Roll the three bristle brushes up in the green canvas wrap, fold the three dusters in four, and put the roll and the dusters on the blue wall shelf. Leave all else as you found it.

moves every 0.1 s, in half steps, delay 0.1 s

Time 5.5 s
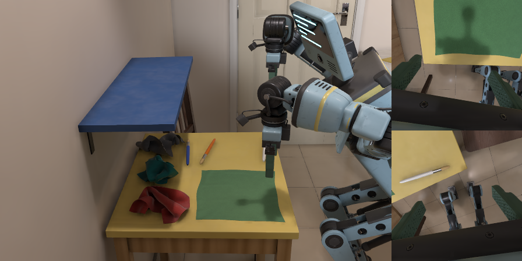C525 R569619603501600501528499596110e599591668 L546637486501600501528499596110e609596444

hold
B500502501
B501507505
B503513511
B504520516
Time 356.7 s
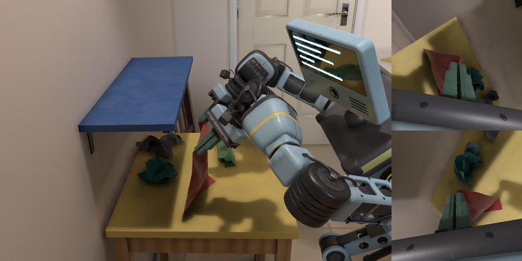C525 R498619530427568506555553565002e564602596 L494619481427569505456448573003e551604407

R480460501509494514500 L478460501495506516500e496504504
R484474501504496510500 L484474501496504510500e492512506
R492486500502498506500 L492488500e494510504
hold
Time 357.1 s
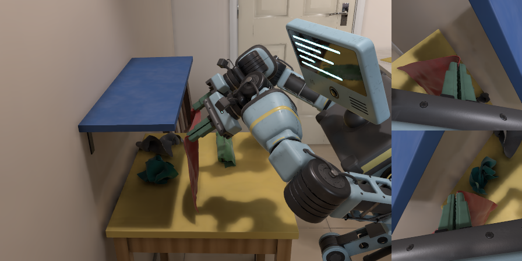C525 R493609531420559506545554571002e564601595 L489609481420559506466446577003e551604408

hold
hold
hold
hold
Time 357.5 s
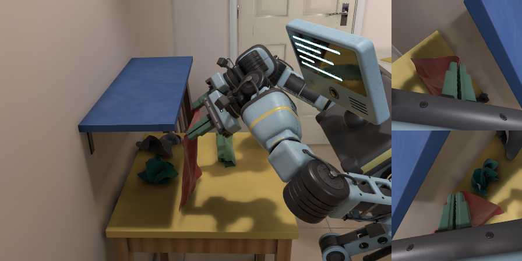C525 R493609531419559506545554571002e564601595 L489609481419559506466446577003e551604408

hold
hold
hold
hold
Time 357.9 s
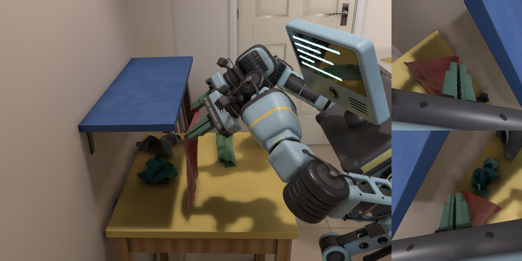C525 R493609531419559506545554571002e564601595 L489609481419559506466446577003e551604408

hold
hold
hold
hold
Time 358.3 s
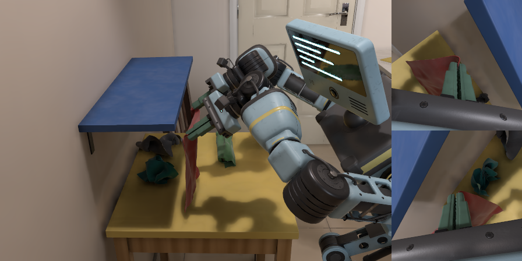C525 R493609531419559506545554571002e564601595 L489609481419559506466446577003e551604408

hold
hold
hold
hold
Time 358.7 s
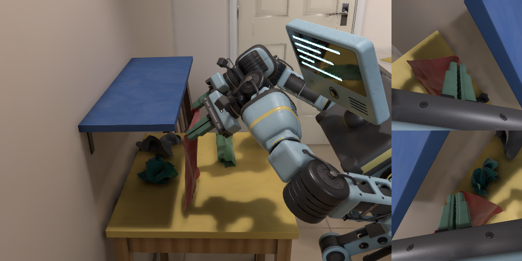C525 R493609531419559506545554571002e564601595 L489609481419559506466446577003e551604408

hold
hold
hold
hold
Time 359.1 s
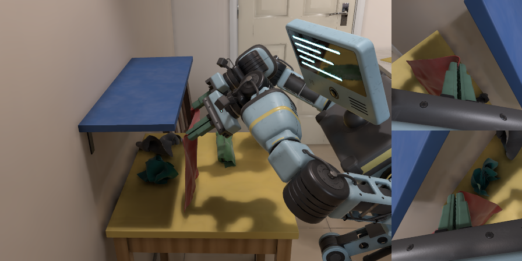C525 R493609531419559506545554571002e564601595 L489609481419559506466446577003e551604408

R502500500 L502500500
R512500500498500496500 L512500500500500496500
R526498499496502490500 L526498499502498490500
R542498496493504484500 L542498498503496482500
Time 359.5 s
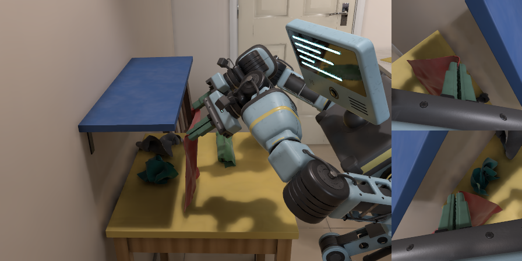C525 R494609531421560506546554570002e564601595 L491609481421561506465446577003e551604408

R554500494493506478500 L556498496505494478500
R564502495491508474500 L566502495507492474500e508484498
R572504495489508470500 L572504495507492470500
R582506495489508470500 L580506493507490470500
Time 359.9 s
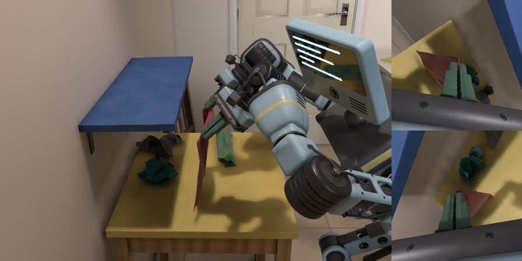C525 R505609530430571506556550565002e565599595 L501609481430571505454449573003e552601408

R586508495491510470500 L586508493505490470500
R574510495491510470500 L574510493505490470500
R554516496491510472500 L554516496505490472500
R518540497493510482500 L518540499503490480500e496510498
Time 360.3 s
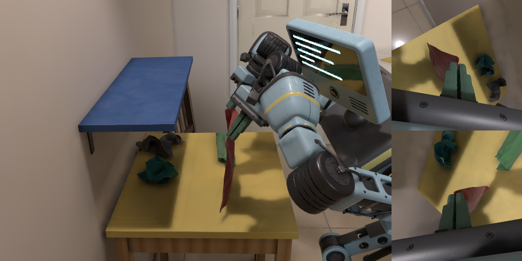C525 R522610528447584504570542557002e566597594 L518610479447585504439458567003e552600408

R488560500496508490500 L488560502504492490500
R470564501496506494500 L470564501504494496500
R462558504498506496500 L462558502502494496500
R456552504498506498500 L456554504502496496500
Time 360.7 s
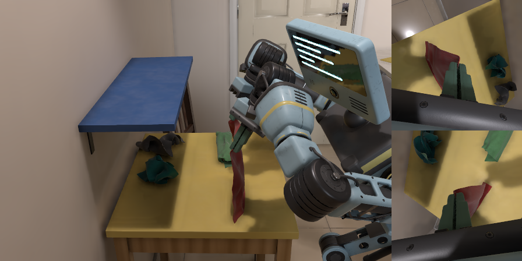C525 R521623528456590503578537551002e562604595 L517622479455589504431463562003e550606408

R450550504498504498500 L452550504502496496500
R448550504496504498500 L448548504502496498500
R450550504498504496500 L448548504502496498500
R450548504498504496500 L450548504502496496500
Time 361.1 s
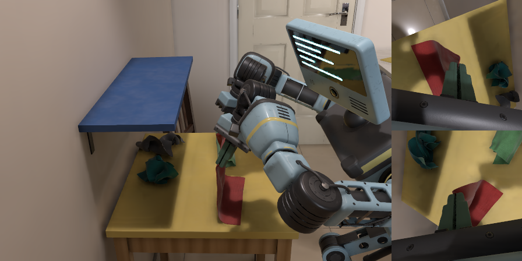C525 R510634529458591503580536547002e560611595 L507633480458591503428464559003e547613409

R450546502498504498500 L452548504502496496500e490520508
R450546504498504498500e490518492 L450548504502496498500
R450546504498502498500 L450544504502496498500
R454538504498502498500 L454538502
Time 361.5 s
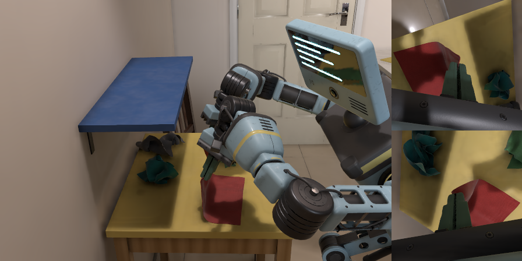C525 R501643530460592503582535545002e558615593 L497642481460592503425466557003e545616410

R460534504 L460532502
R472522501 L470522501
R482514501 L480514503500500500500
R490506500
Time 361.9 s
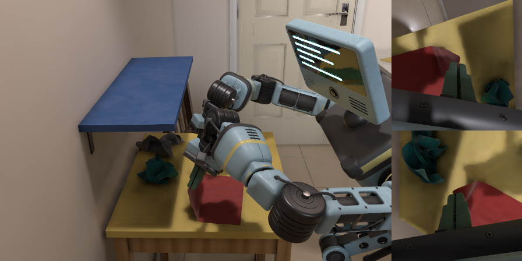C525 R492650531461592503583534544002e556618591 L488650481461592503425466556003e544621414

L498502500
hold
hold
hold
R508494500 L502502500
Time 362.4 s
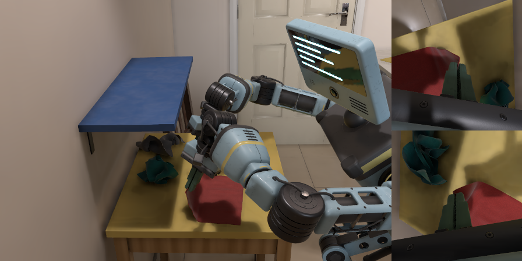C525 R491650531461592503583534544002e556619591 L488650481461592503425466556003e543621414

R518490499500500498500 L504502502500500498500
R528486499 L510502502
R536486499500500496500 L516502499500500496500
R544488494500500494500 L528500497
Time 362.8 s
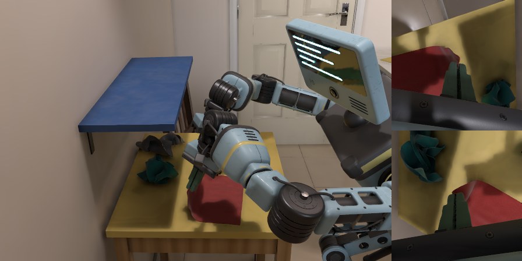C525 R497648530462592503583533544002e557617592 L490651482462593503424467556003e544621413

R550492492500500494500 L536498495500500496500
R552496492500500494500 L544498492498500494500
R552500492500500494500 L548500490498498492500
R552508490500500492500 L548506492500500492500e507498480
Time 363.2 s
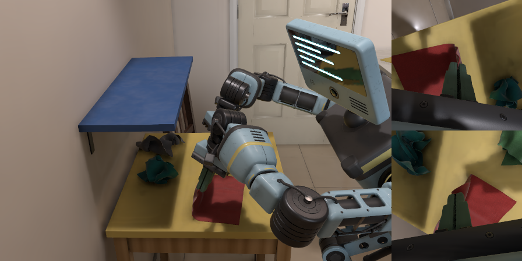C525 R508647529466594502585530544002e558616595 L499651480466594502423470556003e545621410

R550516490500502492500 L544514492500500492500e507500480
R548524490500502490500 L542520492500500490500
R546528492500500490500 L540524494500500490500
R542534492500500492500 L536528493500500492500
